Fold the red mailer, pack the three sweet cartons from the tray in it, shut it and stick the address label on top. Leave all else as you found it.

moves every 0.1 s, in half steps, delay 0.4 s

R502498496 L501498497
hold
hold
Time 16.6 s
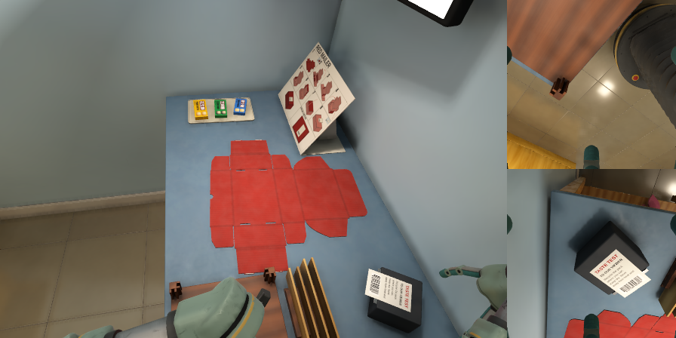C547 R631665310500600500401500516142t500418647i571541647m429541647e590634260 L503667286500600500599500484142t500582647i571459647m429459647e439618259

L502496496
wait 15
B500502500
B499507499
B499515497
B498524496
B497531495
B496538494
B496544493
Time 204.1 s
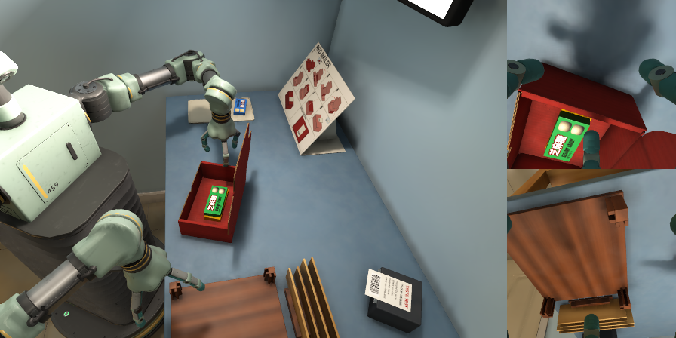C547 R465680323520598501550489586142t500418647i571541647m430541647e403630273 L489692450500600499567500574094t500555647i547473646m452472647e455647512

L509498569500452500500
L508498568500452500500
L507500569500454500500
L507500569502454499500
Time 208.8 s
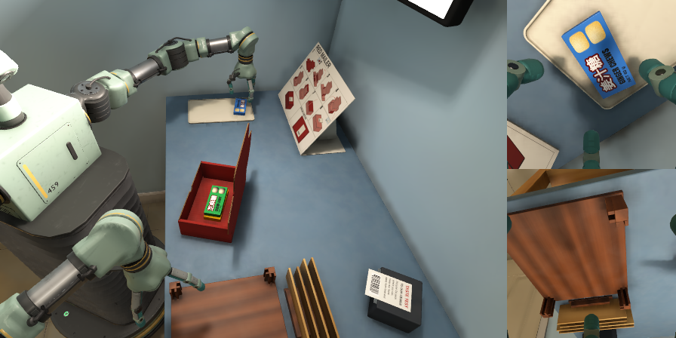C547 R465680323520598501550489586142t500418647i571541647m430541647e402630273 L505696546500600500400500507094t500555647i547473646m452472647e437646526

hold
L496502498
L496500498500500500500t500496500i496502500m504503500
Lt500495500i496503500
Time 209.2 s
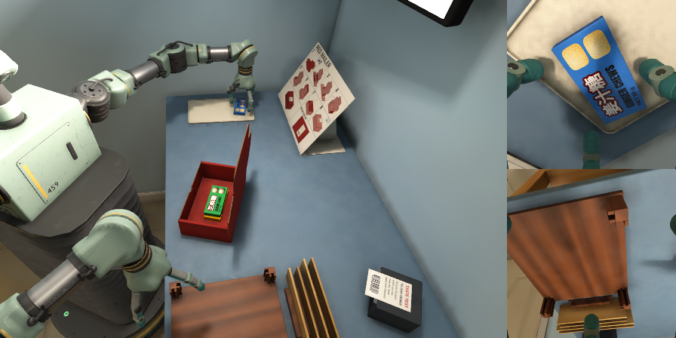C547 R465680323520598501550489586142t500418647i571541647m430541647e403630273 L505710545500600500400500506094t500555647i547473646m452472647e437650527

Li496503500
Lt500496500i496503500m505503501
Lt500496500i495502500m505503501
Lt500496500i495502500m505503501
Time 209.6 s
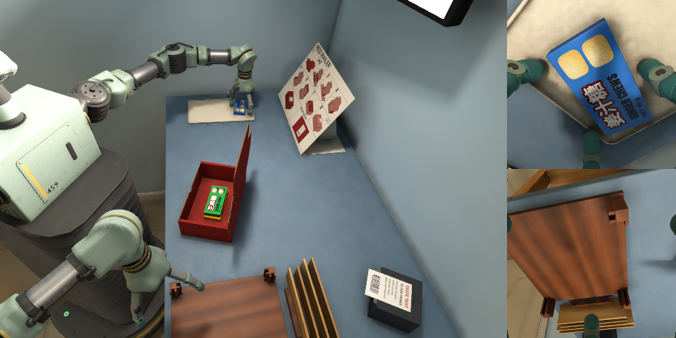C547 R464680323520598501550489586142t500418647i571541647m430541647e403630273 L505713545501600500400501506092t500553647i546473646m452472646e436650527

Lt500495500i495502500
Lt500495500i496503500m505503500
Lt500495500i496503500
Lt500495500i496503500
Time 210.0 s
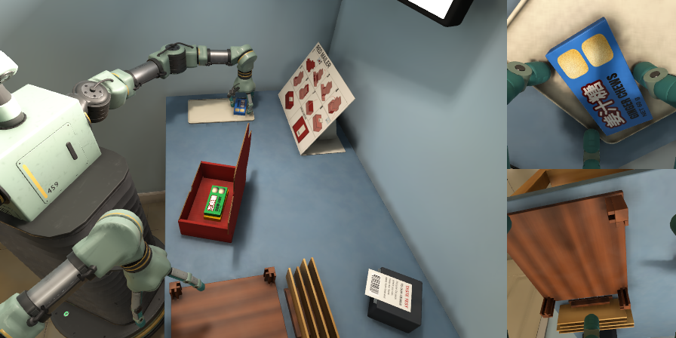C547 R465680323520598501550489586142t500418647i571541647m430541647e403630273 L505713546501600500400501506083t500549647i542476646m455474646e436650527

Lt500500499i501500500m504503500
Li501500500m504503501
hold
hold
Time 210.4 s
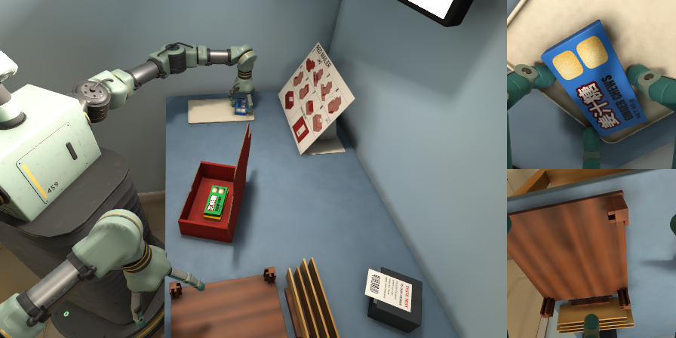C547 R465680323520598501550489586142t500418647i571541647m430541647e403630273 L505713546501600501400501506075t500544647i537478647m457475646e436650527

Lm504503500
Lt500500501
Lm501500500
Lt500496500i495503499m504503500
Lt500492499i490506498m509505499
Lt500490498i487507497m512507498
L496496498i491506498
L496474498t500488498i492508498m508507499
L496448498m505507499
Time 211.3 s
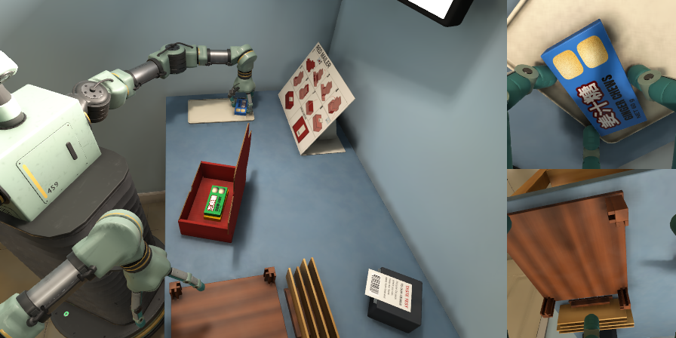C547 R465680323520598501550489586142t500418647i571541647m430541647e403630273 L505713546501600500400501506071t500543647i535479646m460476646e436650527

L496428498i495509498m504507499
L497424495500502500500t500489498
L494432478500516500500
L492442460500530500500i496510499m503508499
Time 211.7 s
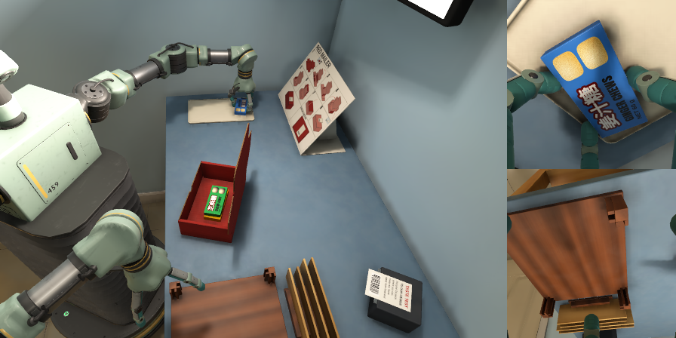C547 R465680323520598501550489586142t500418647i571541647m430541647e403630273 L505712546500600500400500506063t500542647i530480646m467478646e437650527

L489448448500542500500
L488450442500546500500
L487450440500548500500
L489452439500546500500i497510498m502507499
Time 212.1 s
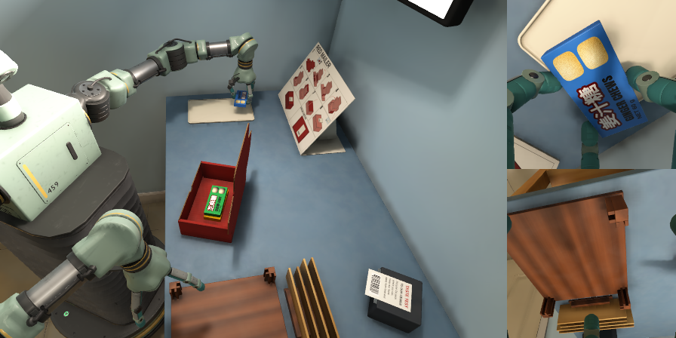C547 R465680323520598501550489586142t500418647i571541647m430541647e402630273 L505700544500600500401500511063t500542647i530480646m467479646e436647527

L490454441500546500500
L489458439500546500500
L488466437500548500500i497510498m501508499
L487474433500548500500
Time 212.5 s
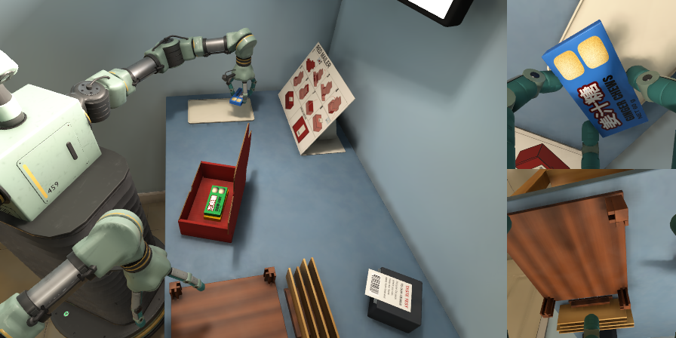C547 R465680323520598501550489586142t500418647i571541647m430541647e402630273 L503691533500600500408500540063t500543647i530481646m467479646e433645529

L487484428500548500500
L486492427498546501500
L486496427498546501500
L486498427498546501500
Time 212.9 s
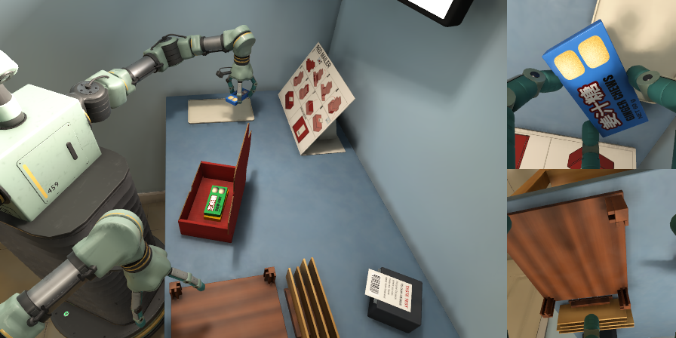C547 R465680323520598501550489586142t500418647i571541647m430541647e403630273 L501686524500600500421500561063t500543647i531481646m467480646e433644529

L486496427500548500500
L485496425500548500500
L485496425500548500500
Re505502504 L486498427500546500500e521496488
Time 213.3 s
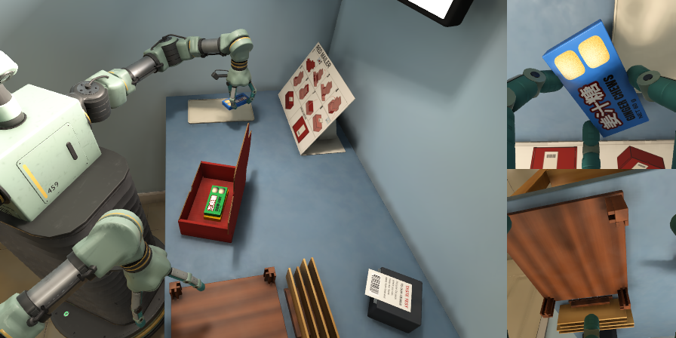C547 R465680323520598501550489586142t500418647i571541647m430541647e403630273 L499685512500600500441500581063t500543647i530481646m466480646e433644529

L488498426500546500500
L488496426500546500500
L488496426500546500500
L486496427500548500500
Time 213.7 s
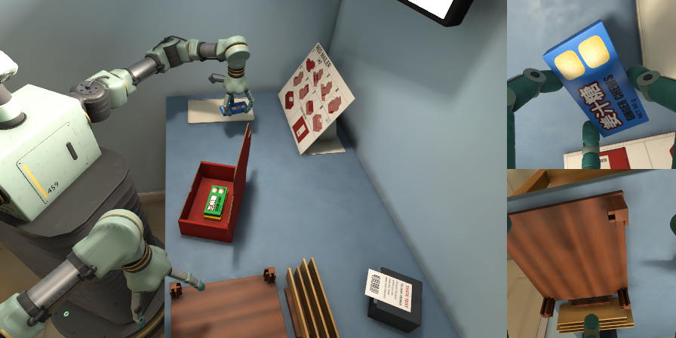C547 R465680323520598501550489586142t500418647i571541647m430541647e403630273 L497685499500600500466500594063t500543647i530481646m466480646e435645528

L486496427498548501500
L486496427498548501500
L486496427498546501500
L486496427500546500500
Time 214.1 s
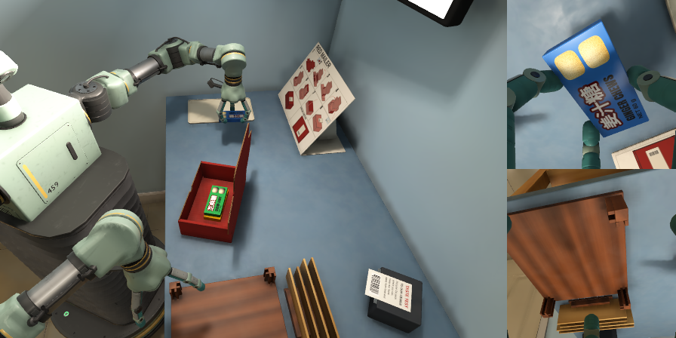C547 R465680323520598501550489586142t500418647i571541647m430541647e403630273 L495685487500600501493499600063t500543647i530481646m466480646e438644526

L485496425500546500500
L487496424500546500500
L488496426500546500500
L486498427500548500500
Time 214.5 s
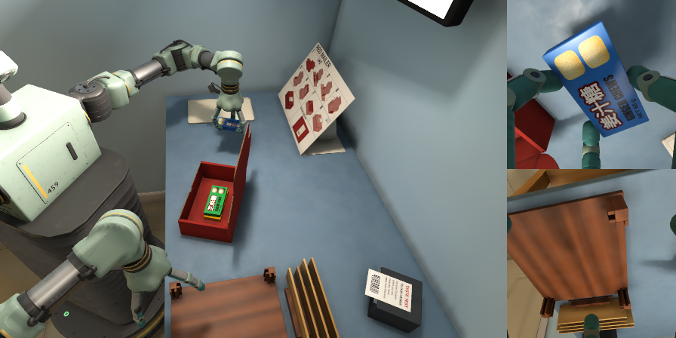C547 R465680323520598501550489586142t500418647i571541647m430541647e403630273 L493685474500600500521500598063t500543647i530481646m466480646e444645522

L486498427500548500500
L486496427500548500500
L488496426499546498500
L486496427499546498500
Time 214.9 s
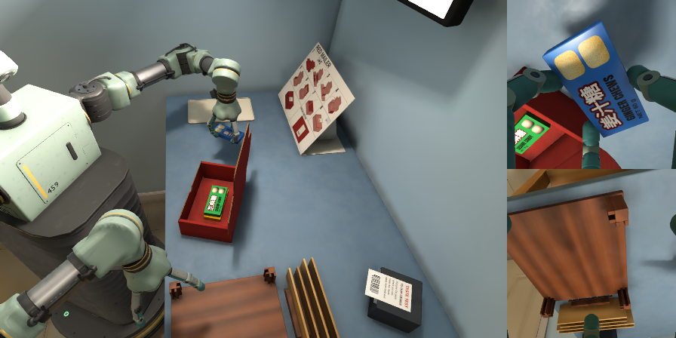C547 R465680323520598501550489586142t500418647i571541647m430541647e403630273 L491685462500600500547500588063t500543647i530481646m466480646e450645517

L486496427500546500500
L486496427500548500500e542490446
L486496427498548501500e541490445
L486498427498546501500e538490447
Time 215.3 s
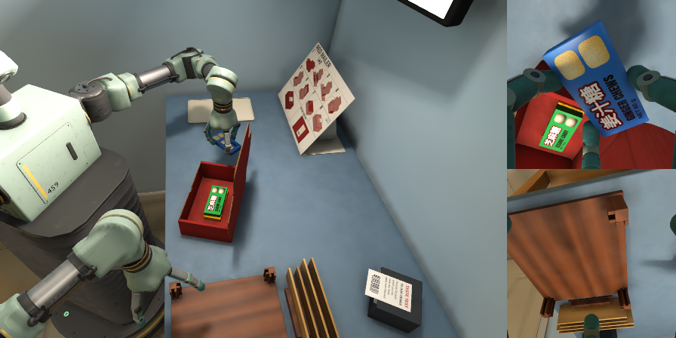C547 R465680323520598501550489586142t500418647i571541647m430541647e403630273 L489685449500600500570500571063t500543647i530481646m466480646e457644510

L486498427500546500500e539494441
L486502427500546500500
L488502426499548498500
L486506427500546500500
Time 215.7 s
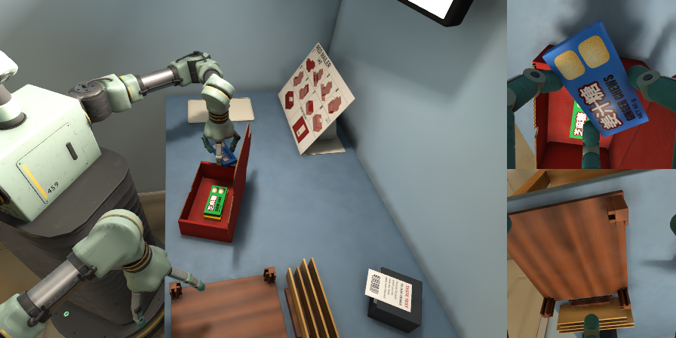C547 R465680323520598501550489586142t500418647i571541647m430541647e403630273 L487685437500600500587500549063t500543647i530481646m466480646e463643502

L487508428500546500500
L487510428500546500500
L487512428499548498500m500507499
L487512433499544498500
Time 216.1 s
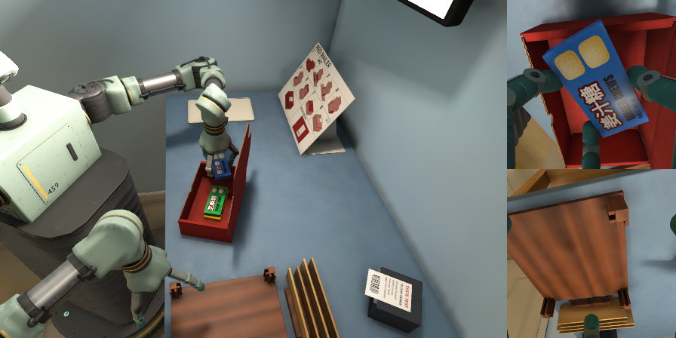C547 R465680323520598501550489586142t500418647i571541647m430541647e403630273 L485686424500600500597500523063t500543647i530481646m466480646e470642492

L490508452498532501500
L494502475498516501500
hold
hold
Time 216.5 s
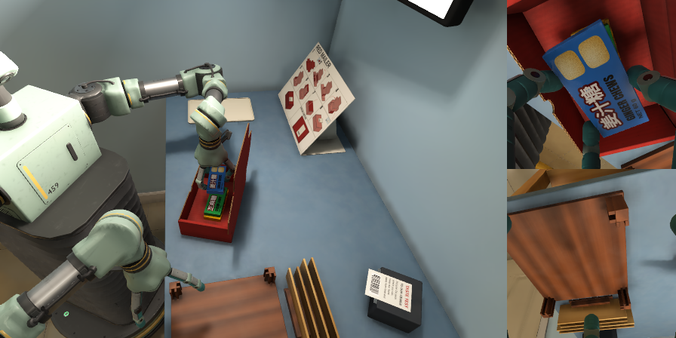C547 R465680323520598501550489586142t500418647i571541647m430541647e403630273 L482688410500600500600500492063t500543647i530481646m466480646e475642479

hold
L497498502
hold
L498512501
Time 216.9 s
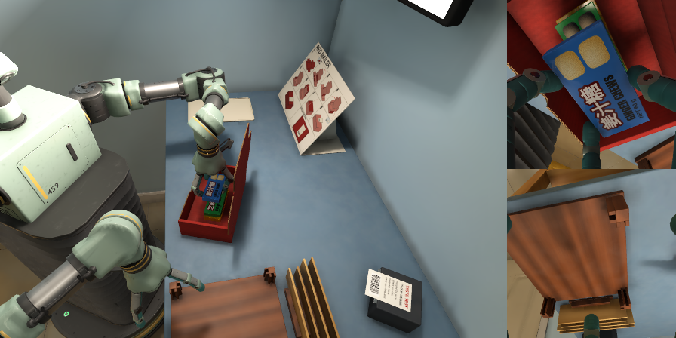C547 R464680323520598501550489586142t500418647i571541647m430541647e403630273 L482689407500600500599500485063t500543647i530481646m466480646e476642476

L497538499502498499500
L496562500502496499500
L496572500
L497566499
L498552501
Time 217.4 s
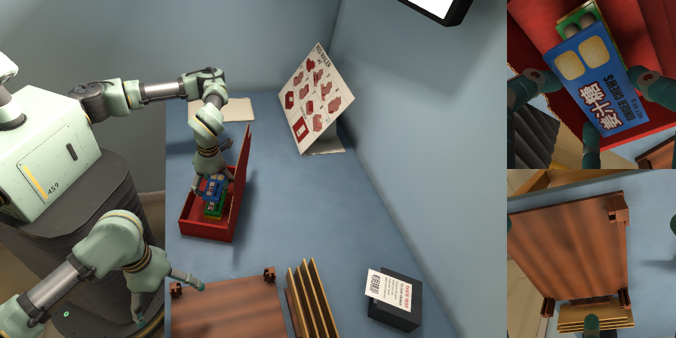C547 R464680323520598501550489586142t500418647i571541647m430541647e403630273 L482690407500600500599500485063t500543647i530481646m466480646e476644476

L497536499t500494499i498505499m500504500
Lt500499500i499500500m501500500
Lt500501500i501499500m499499500
Lt500502500i503499500m497499500
